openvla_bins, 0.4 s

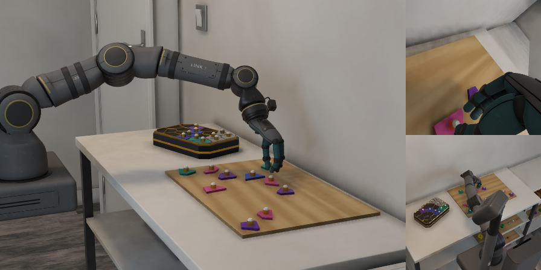R 163 73 1604, 1 97 24, 47 21 -86, 17, tips 13 25 105, 18 55 106, 4 54 106. Base. Camera 513, -1 -97 -24

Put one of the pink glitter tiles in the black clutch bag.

128 139 131 128 128 128 55 128 128 128 128 128 128 128 128 128 128 128 128
